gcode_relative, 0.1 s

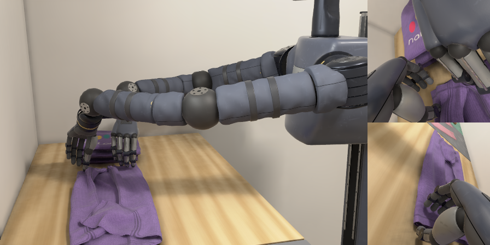R 587 -57 828, 2 10 -99, -3 99 10, 37, tips 15 21 124, 21 73 125, 4 73 125, -13 73 121, -28 75 109. L 721 -31 830, 19 9 -98, -31 95 3, 37, tips 15 -21 124, 21 -73 125, 4 -73 125, -13 -74 122, -28 -76 109. Base. Camera 466 1143 1226, -3 -97 -23, -100 3 -2

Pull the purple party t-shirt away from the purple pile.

T1 G91 G1 X-0.2 Y0.2 Z-1.7 A0.0 B0.0 C0.0 S37.0
T2 G91 G1 X0.7 Y-0.3 Z-2.1 A0.0 B0.0 C0.0 S37.5
